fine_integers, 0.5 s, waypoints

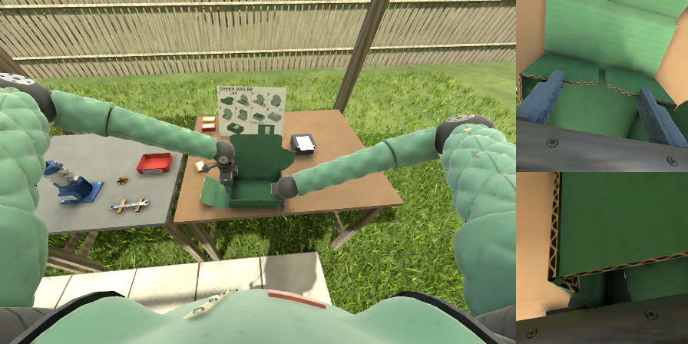R 630 -115 29, 54 -1 -84, 0 100 0, 10. L 624 131 82, 1 0 -100, 100 -1 1, 79. Base. Head 0 50. Camera 134 -1 756, 64 0 -77, 0 -100 0
63026,-11488,2884,39,25729,-62,956,62386,13100,8206,22207,22092,85,7924,0,0,0,3,8708

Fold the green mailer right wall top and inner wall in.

63174,-11457,1215,39,25843,9,835,62249,13223,7868,22233,22228,-97,8072,-2,-2,-2,14,8702
